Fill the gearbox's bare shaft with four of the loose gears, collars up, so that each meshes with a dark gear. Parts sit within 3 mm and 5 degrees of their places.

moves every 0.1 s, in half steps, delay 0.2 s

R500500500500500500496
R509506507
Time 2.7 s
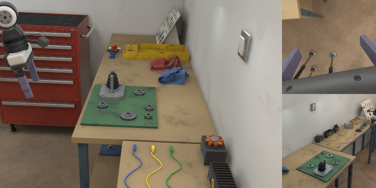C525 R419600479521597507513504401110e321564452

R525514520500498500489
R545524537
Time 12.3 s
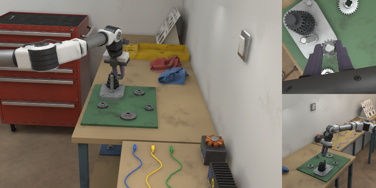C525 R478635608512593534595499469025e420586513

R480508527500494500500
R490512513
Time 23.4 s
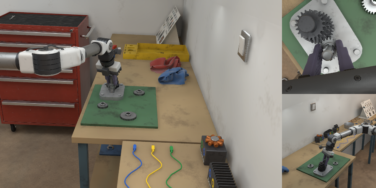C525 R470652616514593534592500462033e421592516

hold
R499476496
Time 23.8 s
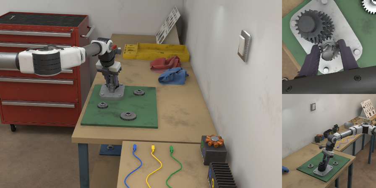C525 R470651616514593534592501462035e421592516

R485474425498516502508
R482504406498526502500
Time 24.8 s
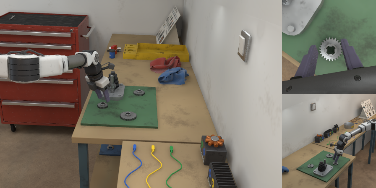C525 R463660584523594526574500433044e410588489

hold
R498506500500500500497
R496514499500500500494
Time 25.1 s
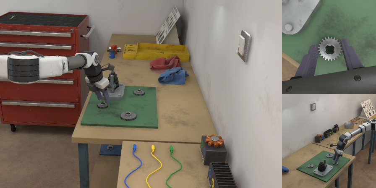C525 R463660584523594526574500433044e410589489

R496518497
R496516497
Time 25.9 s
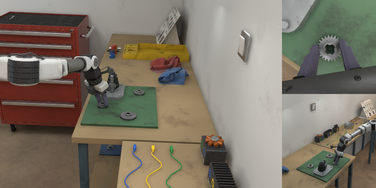C525 R462663584523594526574500433031e410590489

hold
hold
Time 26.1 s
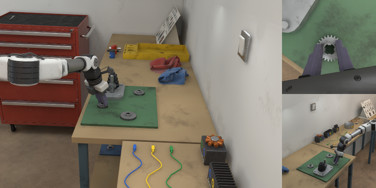C525 R462663584523594526574500433026e410590489

hold
R500480502
R501456506
R507432521500496500500
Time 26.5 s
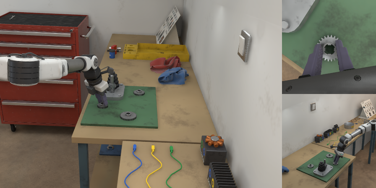C525 R462663584523594526574500433025e410590489

R510418538500492500500
R514418555500490500500
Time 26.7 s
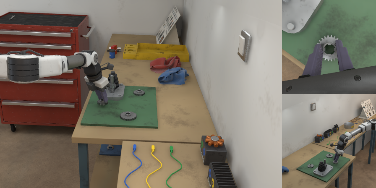C525 R463657585523594526574500433025e410588489

R516424567500490500500
R518432578500490500500
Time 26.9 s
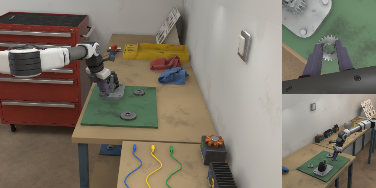C525 R464648590522594527577500436025e411584492

R519442584500490500500
R521452584500492498500
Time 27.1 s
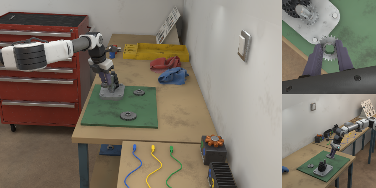C525 R466640597521594528579500439025e413581498

R519466576500494498500
R512494550500496500500
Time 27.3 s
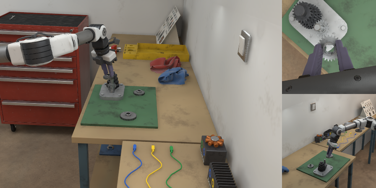C525 R468634607519594528581500442025e416579506

R506520525
R503522509
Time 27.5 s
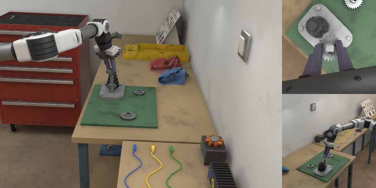C525 R470631615519594529583500444025e419578515

hold
hold
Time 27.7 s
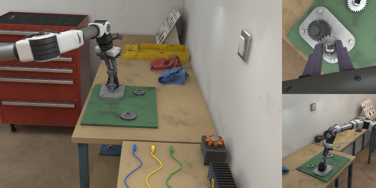C525 R470634616519594528583500444025e420579518

hold
R500506498
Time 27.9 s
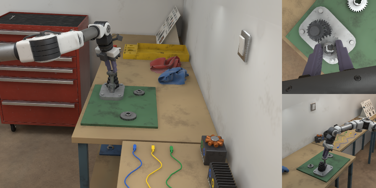C525 R470635616519594529583500444025e420580518

R500512498
R500514498
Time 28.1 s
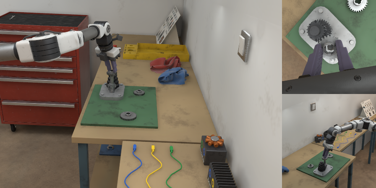C525 R470635616519594529583500444025e420580518

R500518500
R500526500
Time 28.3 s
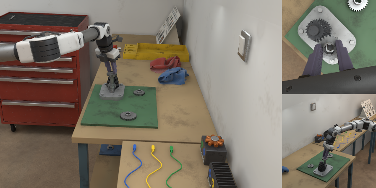C525 R470636616519594528583500444025e420580518

R500534500
R500532500
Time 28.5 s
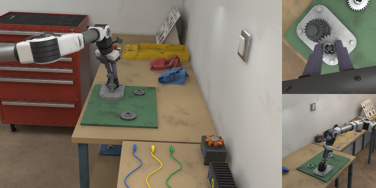C525 R470639616519594529583500444025e420581518

R500526500502500498500
R498518500
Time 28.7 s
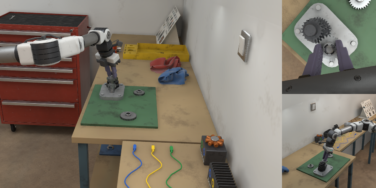C525 R470642616519594528583500444025e420583518

R498510500500500500500
R500508500
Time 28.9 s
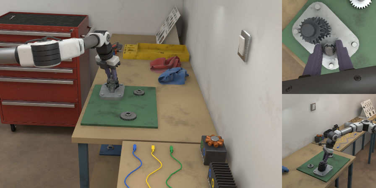C525 R470645616520594529583500444025e420584517

R500508500
hold
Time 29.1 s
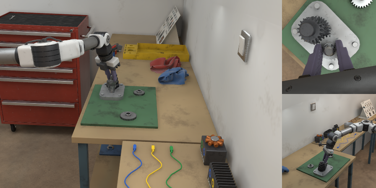C525 R470646616520594529583500444025e420585517

hold
R500502500500500500510
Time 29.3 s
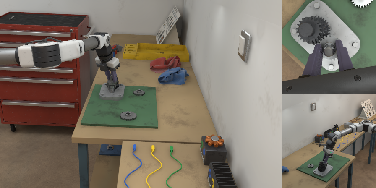C525 R470647616520594529583500444025e421585517

R500500500
hold
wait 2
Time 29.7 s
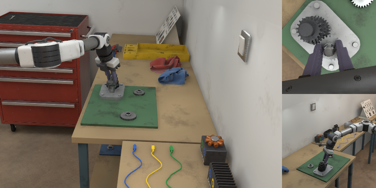C525 R470647616520594529583500444025e421585517

hold
hold
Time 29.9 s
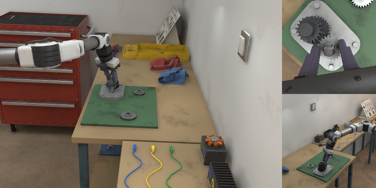C525 R470647616520594529583500444035e421585517

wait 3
R500480500
R502460500
R510440502500506500500
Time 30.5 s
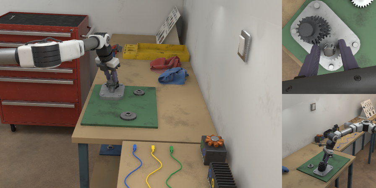C525 R470647616520594529583500444035e421585517

R523438506500512500504
R553472510498520500500
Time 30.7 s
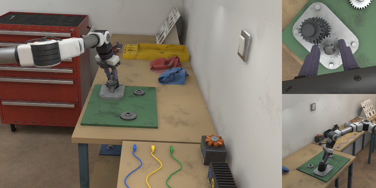C525 R471643616520594529583500444035e420583517

R576516516498528500507
R586540517500534498500
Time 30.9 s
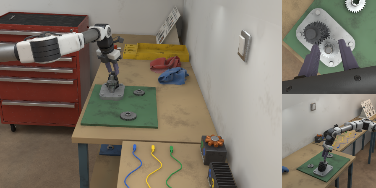C525 R473636617521594528580500440035e420580519

R586544517502536498508
R585548515503536496500
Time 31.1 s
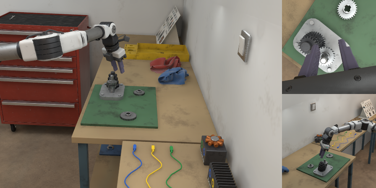C525 R481637618523594525574500432035e421581525

R579556514501534496500
R565564512501528496500
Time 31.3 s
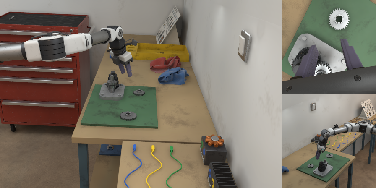C525 R488640620526594523567500425044e422584533

R547566509501522496500
R530556505501514496500
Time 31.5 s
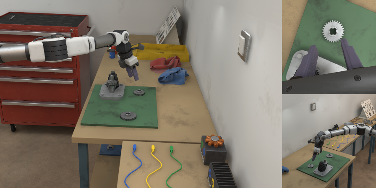C525 R499647622530593519554500416043e423588542

R514542504
R504524501
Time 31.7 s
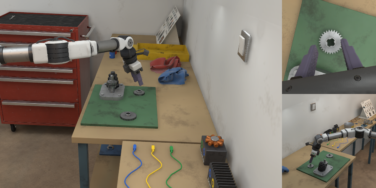C525 R504654623532593517546500411043e422593548

hold
hold
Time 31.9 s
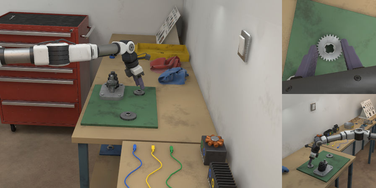C525 R506659623534593516544500410043e422596550

hold
R498508500500500500497
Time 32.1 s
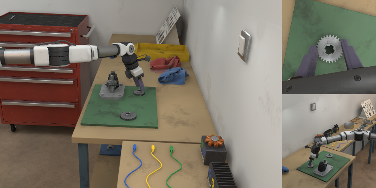C525 R506660623534593517544500410043e422596550

R496514499500500500494
R496518501
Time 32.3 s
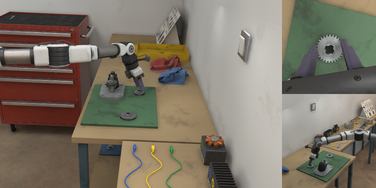C525 R506660623534593517544500410043e422596550

R496516501
hold
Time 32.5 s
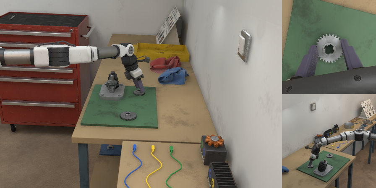C525 R506662623534593516544500410040e422597550

R500502500
hold
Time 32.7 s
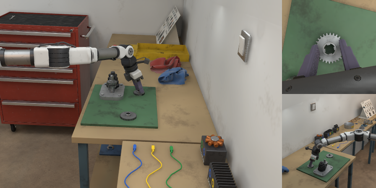C525 R505663623534593516544500410037e422598550

R500500500500500500462
hold
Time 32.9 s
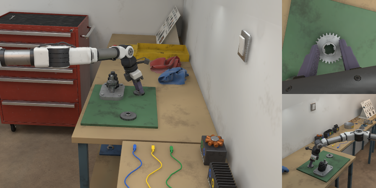C525 R505663623534593516544500410037e422598550

hold
hold
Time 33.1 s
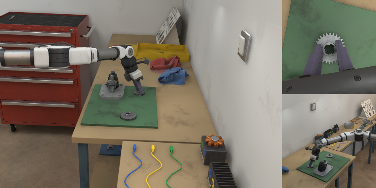C525 R505663623534593516544500410025e422598550

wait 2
R496478499
R492454499500498500500
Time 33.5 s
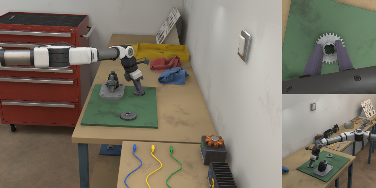C525 R505663623534593516544500410025e422598550

R477428494500490500500
R459416492500484502500
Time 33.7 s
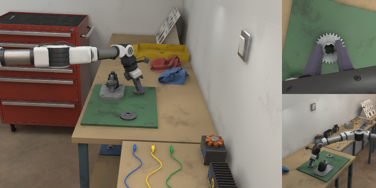C525 R505660623534593516544500410025e422597549

R441418487500480502500
R427426485502478502500
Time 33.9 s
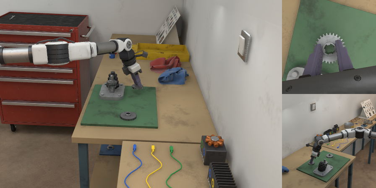C525 R502652622533593518548500413025e423593546

R418434481500476500500
R412440482500476500500
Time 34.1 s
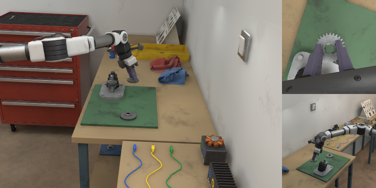C525 R495644621531593520555500417025e423587539

R412452482500478502500
R420466484502484502500
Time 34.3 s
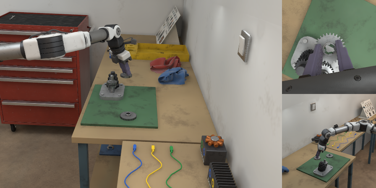C525 R488638619530593523561500420025e422581530

R445496490502490500500
R471522493
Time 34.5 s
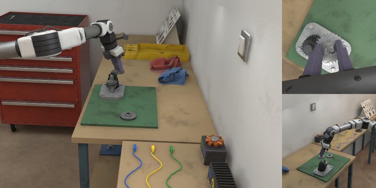C525 R476632617528593525568500427025e420577523

R490522498500498502500
R498508500
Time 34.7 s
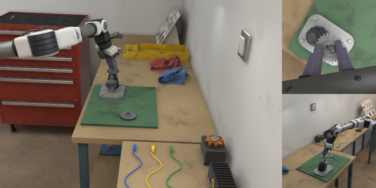C525 R471633616527592527570500429025e419576518

hold
hold
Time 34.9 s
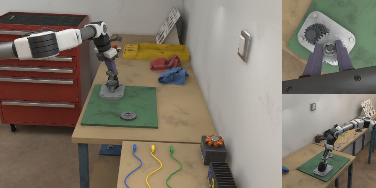C525 R471635616526593527570500429025e419577517

R500504500
R498512500
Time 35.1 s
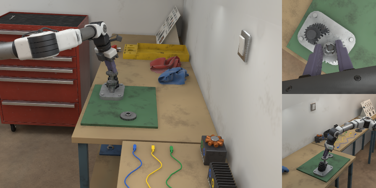C525 R471635616526593527570500429025e419577517

R498516500500500498500
R500516500
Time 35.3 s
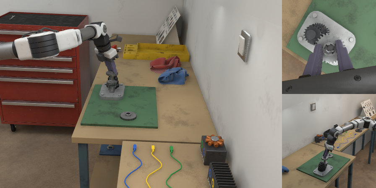C525 R471636616526593527570500429025e419577517

R500520500
R500522500
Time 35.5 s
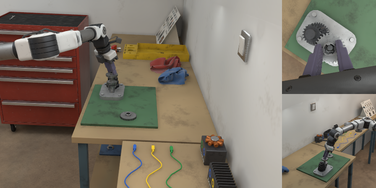C525 R470637616527593527570500429025e419578517

R500516500
R500510500
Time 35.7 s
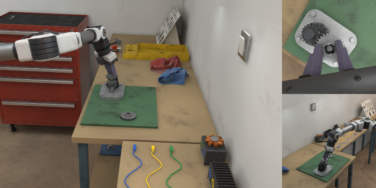C525 R470640616527592527570500429025e419579517

R498506500
R500506500
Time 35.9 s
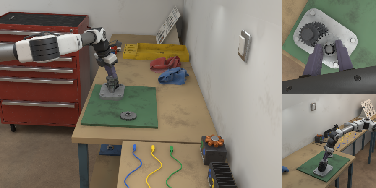C525 R471642616527592527570500429025e419580517

R500504500
hold
